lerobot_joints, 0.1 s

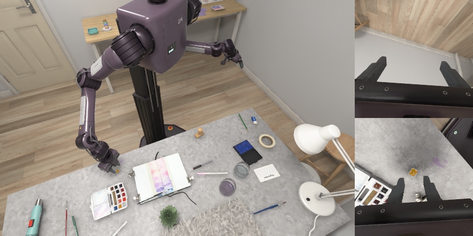R joints -53 14 47 89 -57 -31 6, 42 -499 808, 7 3 -100, -19 98 1, 38. L joints -31 7 25 121 25 -69 31, 304 518 979, 23 52 -82, -94 34 -4, 110. Torso joints 901. Base. Camera 560 -644 1776, -34 51 -79, 84 54 -1
{"right_j1.pos": -53.1, "right_j2.pos": 13.7, "right_j3.pos": 46.6, "right_j4.pos": 89.4, "right_j5.pos": -56.8, "right_j6.pos": -31.2, "right_j7.pos": 5.6, "right_grip.pos": 35, "left_j1.pos": -31.4, "left_j2.pos": 6.7, "left_j3.pos": 24.8, "left_j4.pos": 120.6, "left_j5.pos": 24.8, "left_j6.pos": -69.2, "left_j7.pos": 30.7, "left_grip.pos": 100, "t1.pos": 900.6, "forward.pos": 0.0, "left.pos": 0.0, "turn_left.pos": 0.0}

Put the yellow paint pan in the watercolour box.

{"right_j1.pos": -52.0, "right_j2.pos": 12.5, "right_j3.pos": 47.5, "right_j4.pos": 89.3, "right_j5.pos": -56.9, "right_j6.pos": -32.8, "right_j7.pos": 10.1, "right_grip.pos": 35, "left_j1.pos": -31.4, "left_j2.pos": 6.8, "left_j3.pos": 24.8, "left_j4.pos": 120.5, "left_j5.pos": 24.8, "left_j6.pos": -69.2, "left_j7.pos": 30.7, "left_grip.pos": 100, "t1.pos": 900.6, "forward.pos": 0.0, "left.pos": 0.0, "turn_left.pos": 0.0}
